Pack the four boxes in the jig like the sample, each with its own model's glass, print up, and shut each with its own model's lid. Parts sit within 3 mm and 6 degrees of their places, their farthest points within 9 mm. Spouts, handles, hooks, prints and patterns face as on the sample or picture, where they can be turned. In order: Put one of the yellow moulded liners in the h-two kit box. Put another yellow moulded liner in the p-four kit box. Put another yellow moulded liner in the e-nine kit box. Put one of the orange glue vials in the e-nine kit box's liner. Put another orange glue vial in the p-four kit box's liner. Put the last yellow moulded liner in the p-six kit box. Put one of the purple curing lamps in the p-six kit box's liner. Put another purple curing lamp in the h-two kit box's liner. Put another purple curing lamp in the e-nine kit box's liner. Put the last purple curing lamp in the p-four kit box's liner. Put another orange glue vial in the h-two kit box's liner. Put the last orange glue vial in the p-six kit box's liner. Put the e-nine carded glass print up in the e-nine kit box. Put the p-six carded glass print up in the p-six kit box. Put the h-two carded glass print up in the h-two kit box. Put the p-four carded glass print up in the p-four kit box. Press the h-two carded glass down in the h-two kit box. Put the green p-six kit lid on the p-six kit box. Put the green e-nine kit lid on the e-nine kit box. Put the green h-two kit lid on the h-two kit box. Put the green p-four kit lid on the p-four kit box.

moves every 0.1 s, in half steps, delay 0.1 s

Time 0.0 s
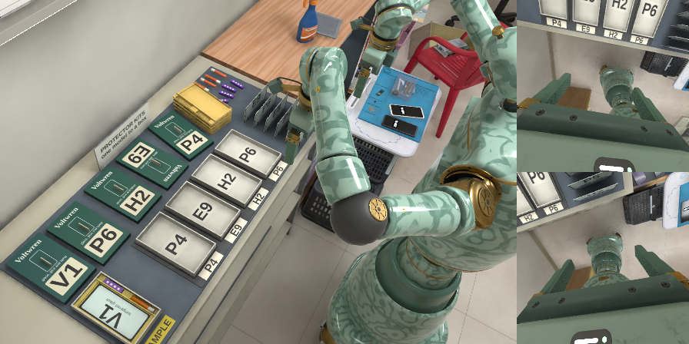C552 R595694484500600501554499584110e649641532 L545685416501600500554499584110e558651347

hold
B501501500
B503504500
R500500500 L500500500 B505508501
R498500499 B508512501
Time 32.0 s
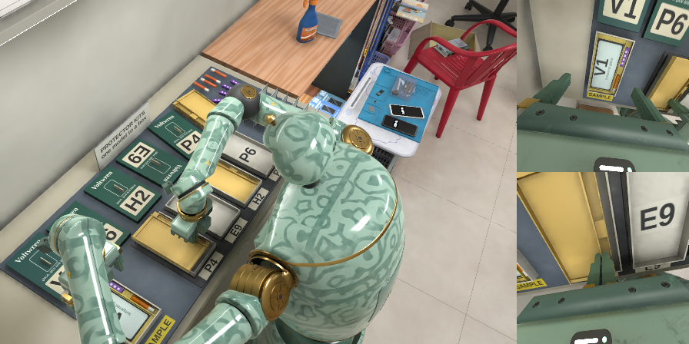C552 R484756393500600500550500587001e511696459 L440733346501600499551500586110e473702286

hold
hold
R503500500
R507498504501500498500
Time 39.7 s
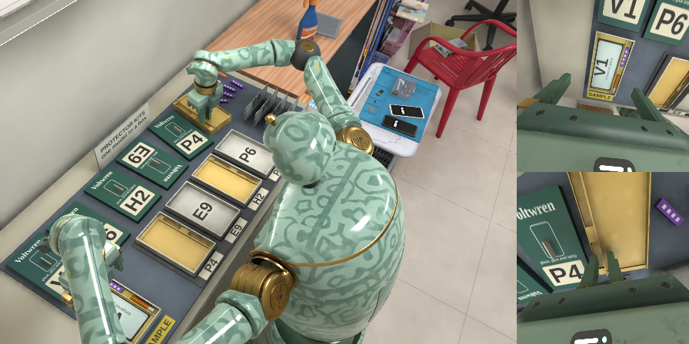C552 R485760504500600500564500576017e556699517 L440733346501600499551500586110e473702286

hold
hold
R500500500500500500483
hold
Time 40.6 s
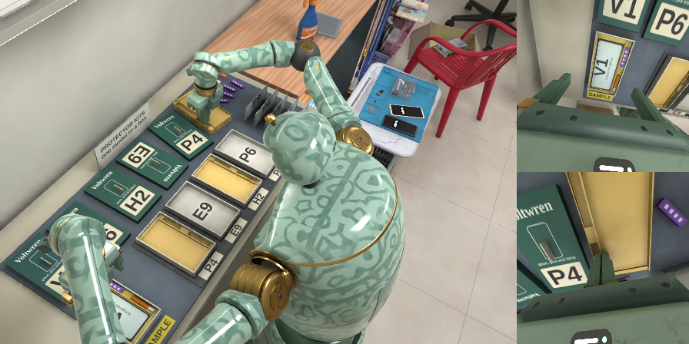C552 R485761504500600500564500576001e556699517 L440733346501600499551500586110e472702286

R502466488500512500500
R501480480500522500500
R501492474500532500500
R500496469500536500500
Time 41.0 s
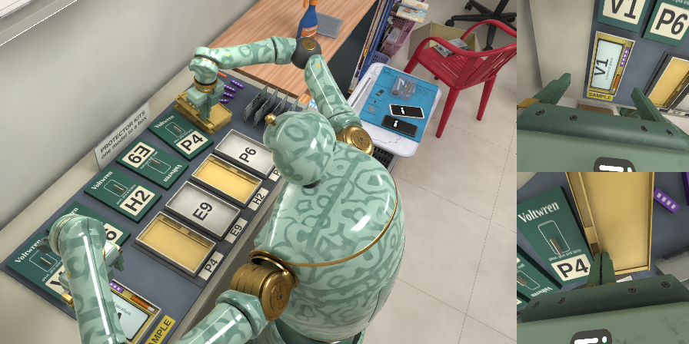C552 R485755501500600500573500568001e556697516 L440733346501600499551500586110e473702286

R500498466500538500500
R500498466500538500500
R501498467500538500500
R501498467499538502500
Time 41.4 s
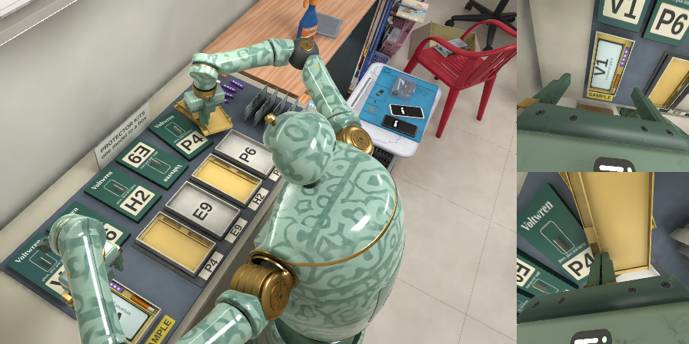C552 R485755493500600500590500544001e554697515 L440733346501600499551500586110e472702286

R500498466499538502500
R500496466498538499500
R500496466498538499500
R501498467500538500500
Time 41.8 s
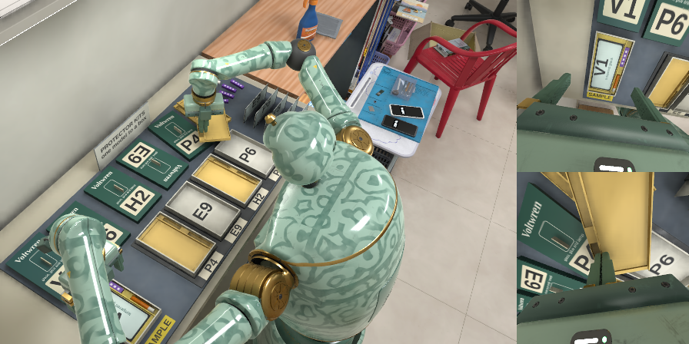C552 R485754486500600500599500516001e552697514 L440733346501600499551500586110e472702286

R501498467500538500500
R500498466500538500500
R500498466500538500500
R501498467500538500500
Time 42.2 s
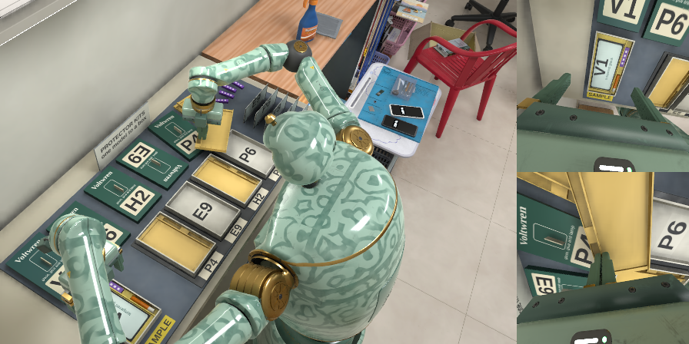C552 R485754479500600500599500487001e549698513 L440733346501600499551500586110e472702286

R501498467500538500500
R500498466499538502500
R500498466499538502500
R501498467498538499500
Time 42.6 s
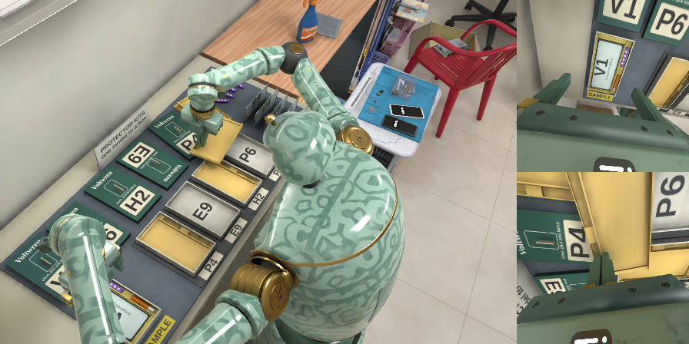C552 R484754472500600500591500459001e546698511 L440733346501600499551500586110e472702286

R501496467498538499500
R501496467500538500500
R500498469500538500500
R499498470500538500500
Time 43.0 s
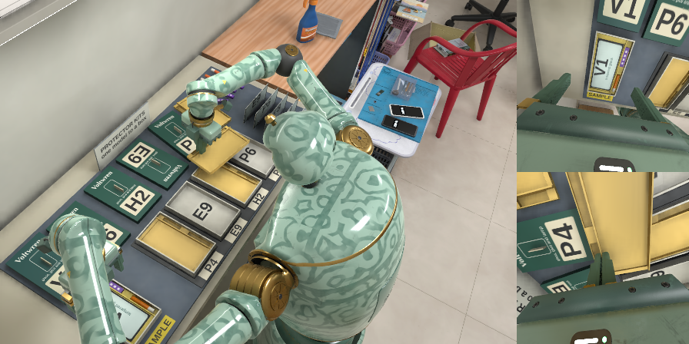C552 R484753464500600500575500434001e542699509 L440733346501600499551500586110e472702286

R500498472500538500500
R502498473500538500500
R502498473500536500500
R500498469500534500500
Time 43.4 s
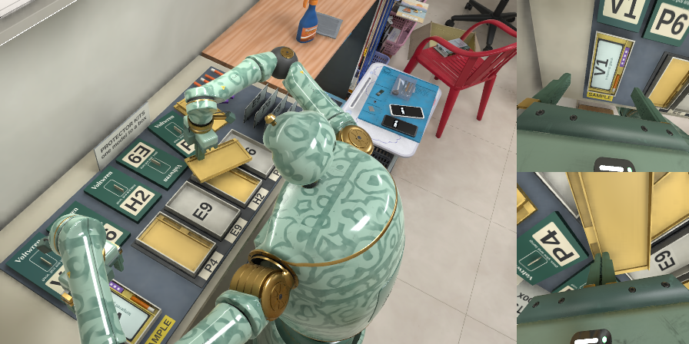C552 R484753458500600500553500415001e539700507 L440733346501600499551500586110e472702286

R500498463500536500500
R501498459500538500500
R501498459498538499500
R501498462498538499500
